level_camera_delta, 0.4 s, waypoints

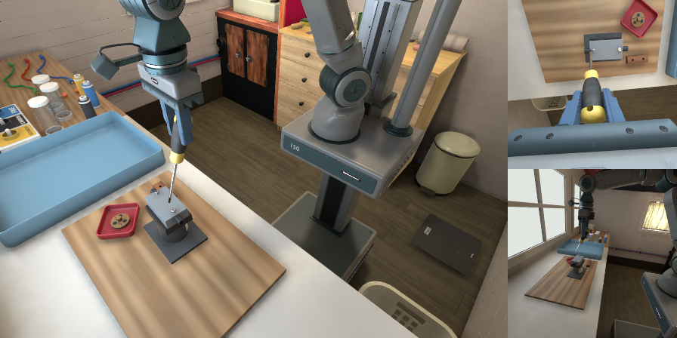R -134 298 427, 0 100 -1, -70 0 72, 30. Camera 616, 0 67 74, 100 0 0

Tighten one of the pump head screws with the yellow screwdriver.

R500512501500500500490
